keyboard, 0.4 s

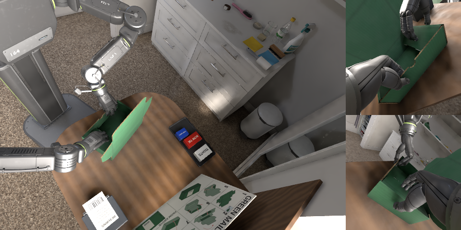R -145 827 296, 11 98 17, 51 -20 83, 43, tips 12 12 105, 17 67 106, 3 67 105, -11 67 102, -23 69 92. L -127 837 445, 0 100 -1, -72 1 69, 0, tips 14 -34 104, 17 -44 106, 4 -42 103, -11 -38 102, -23 -39 92. Base. Camera 888, 19 86 48, 98 -22 0

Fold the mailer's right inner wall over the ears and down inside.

R> f15 w1 k12 j8 x5 thumb 0 4 0 index 0 -5 0 ring 0 -5 0 little 0 -4 0
